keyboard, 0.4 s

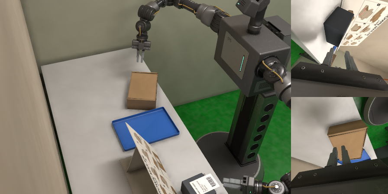R -21 1199 1640, -9 93 -37, 99 7 -7, 14. L 375 1283 836, -93 19 30, -23 -97 -11, 35. Base. Camera 1370, 1 68 74, 100 -1 0

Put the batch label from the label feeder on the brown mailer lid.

L> a29 f6 w9
